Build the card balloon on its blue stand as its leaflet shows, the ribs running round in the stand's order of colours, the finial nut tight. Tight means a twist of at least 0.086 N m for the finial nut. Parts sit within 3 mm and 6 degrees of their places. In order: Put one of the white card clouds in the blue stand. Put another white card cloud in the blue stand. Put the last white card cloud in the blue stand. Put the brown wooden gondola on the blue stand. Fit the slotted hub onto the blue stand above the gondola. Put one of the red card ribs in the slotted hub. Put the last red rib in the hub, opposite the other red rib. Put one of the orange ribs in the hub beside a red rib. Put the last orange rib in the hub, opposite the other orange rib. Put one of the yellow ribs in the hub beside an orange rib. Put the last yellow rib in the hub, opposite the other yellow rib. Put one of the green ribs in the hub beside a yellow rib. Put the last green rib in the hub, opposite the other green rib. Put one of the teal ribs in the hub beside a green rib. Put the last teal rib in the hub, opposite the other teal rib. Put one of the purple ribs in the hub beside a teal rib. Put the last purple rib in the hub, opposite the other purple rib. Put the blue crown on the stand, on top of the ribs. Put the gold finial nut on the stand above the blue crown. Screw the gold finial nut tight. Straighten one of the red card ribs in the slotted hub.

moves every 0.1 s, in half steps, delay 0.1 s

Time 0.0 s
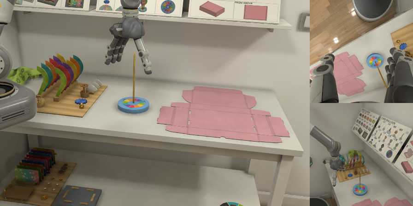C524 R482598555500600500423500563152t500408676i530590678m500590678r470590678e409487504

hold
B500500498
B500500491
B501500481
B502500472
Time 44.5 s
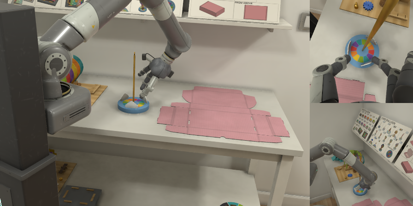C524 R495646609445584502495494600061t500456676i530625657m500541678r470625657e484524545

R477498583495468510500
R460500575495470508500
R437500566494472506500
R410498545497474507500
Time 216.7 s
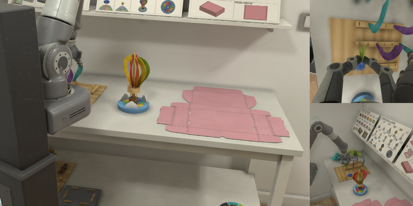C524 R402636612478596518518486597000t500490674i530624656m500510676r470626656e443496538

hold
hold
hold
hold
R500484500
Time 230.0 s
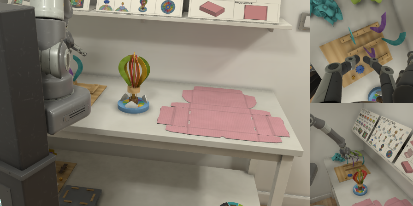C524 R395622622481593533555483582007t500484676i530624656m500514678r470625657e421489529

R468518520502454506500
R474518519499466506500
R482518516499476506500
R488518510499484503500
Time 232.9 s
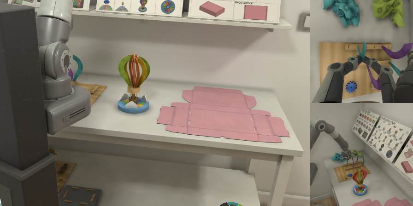C524 R382635626467591526522481596000t500491674i530624656m500511676r470626656e431499547

hold
R500484500
R502468499
R502458499
R503456505
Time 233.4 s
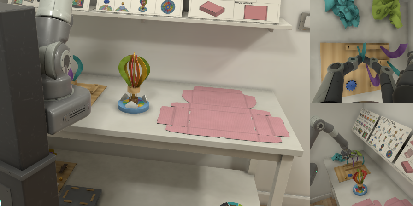C524 R382631626467591526522481596000t500491674i530624656m500511676r470626656e430498545

R510454527501498502500
R519452549502498503500
R539456563503498505500
R558458563505496504500
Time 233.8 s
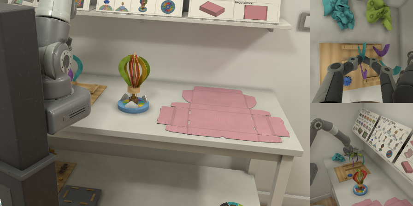C524 R386620633465590527521480596000t500491674i530624656m500511676r470626656e431496541

R585462548503496505500
R606468530502496503500
R622476513501496502500
R628484500501496502500
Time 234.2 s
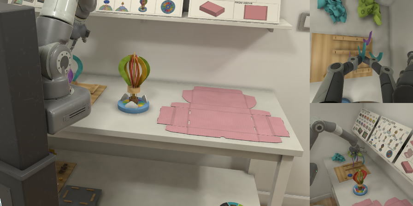C524 R406613643462588527518478596000t500492674i530624656m500511676r470626656e440497542

R630486492499496503500
R629488487498496501500
R629488487498496501500
R627490488498494501500
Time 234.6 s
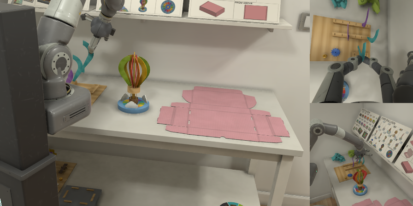C524 R434609641460588526516478596000t500492674i530624656m500511676r470626656e452498538

R629490487
R629490487498496501500
R630490485498496501500
R629492483500496500500
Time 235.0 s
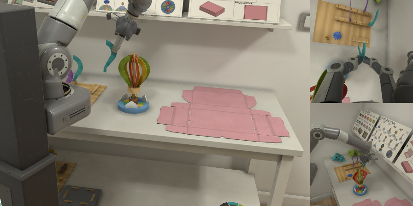C524 R463607638459588524512479597000t500492674i530624656m500511676r470626656e463502537

R628492481500496500500
R627494477499494503500
R623498467498494504500
R617500457497494507500
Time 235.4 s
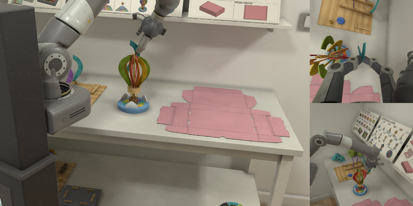C524 R491605633457587522508479597000t500492674i530624656m500511676r470626656e475509537

R593496449495490510500
R565494442492488514500
R536494442491486515500
R514496444489486516500
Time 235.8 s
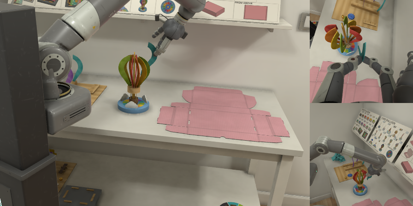C524 R510604621448584515502484599000t500492674i530624656m500511676r470626656e486519536

R495508458491490513500
R485524476495494508500
R479530489
R482530495498498501500
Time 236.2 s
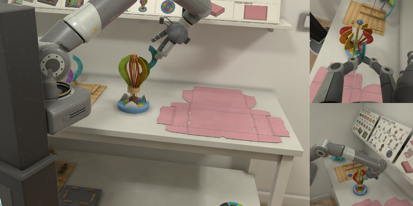C524 R509607613441580508497488599000t500492674i530624656m500511676r470626656e490522535

R486522497
R492514498
R496506500
hold
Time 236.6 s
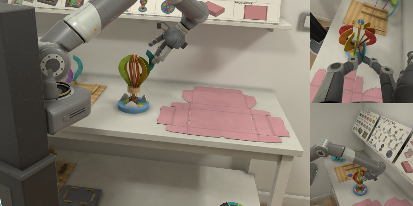C524 R506612612440580507497488599000t500492674i530624656m500511676r470626656e490522535

R500500500
hold
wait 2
R499502498501502502500
R498504494
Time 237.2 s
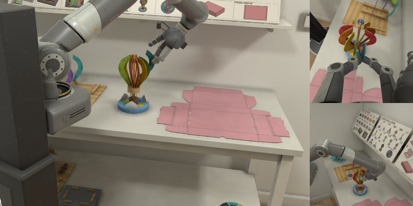C524 R506612612440580507497488599000t500492674i530624656m500511676r470626656e490522535

R500506496501502502500
R499510498
R500510500
R500506500
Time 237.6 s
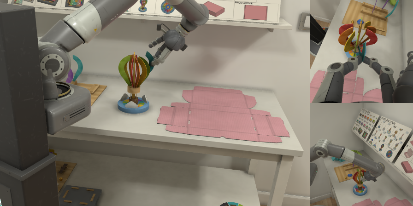C524 R506613612440579509498488599000t500492674i530624656m500511676r470626656e491522534

R503502501
R506502501501500497500
R507502500
R507500500
